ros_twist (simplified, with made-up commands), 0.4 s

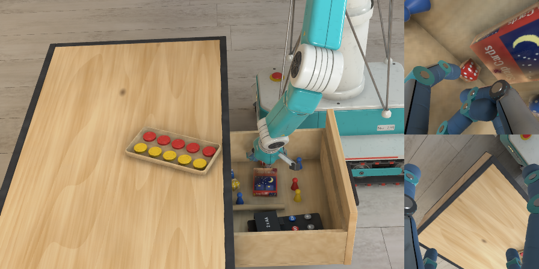R 413 -133 691, 0 0 -100, 0 100 0, 126, tips 0 -73 123, 72 0 123, 0 72 123, -72 0 123. L 235 306 218, 5 -52 -85, -5 85 -52, 0, tips 0 -7 112, 25 0 123, 0 15 81, -25 0 123. Camera 332 1707 1463, 4 -77 -63, -100 -1 -6

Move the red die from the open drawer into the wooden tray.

right_twist: {linear: {x: 0.000, y: 0.000, z: 0.000}, angular: {x: 0.00, y: 0.00, z: 0.00}}
right_gripper: {position: 0.126}
right_thumb: {thumb_x: 0.000, thumb_y: 0.000, thumb_z: 0.000}
right_index: {index_x: 0.000, index_y: 0.000, index_z: 0.000}
right_middle: {middle_x: 0.000, middle_y: 0.000, middle_z: 0.000}
right_ring: {ring_x: 0.000, ring_y: 0.000, ring_z: 0.000}
left_twist: {linear: {x: -0.001, y: -0.046, z: -0.051}, angular: {x: 0.00, y: 0.00, z: 0.00}}
left_gripper: {position: 0.000}
left_thumb: {thumb_x: 0.000, thumb_y: 0.000, thumb_z: 0.000}
left_index: {index_x: 0.000, index_y: 0.000, index_z: 0.000}
left_middle: {middle_x: 0.000, middle_y: 0.000, middle_z: 0.000}
left_ring: {ring_x: 0.000, ring_y: 0.000, ring_z: 0.000}
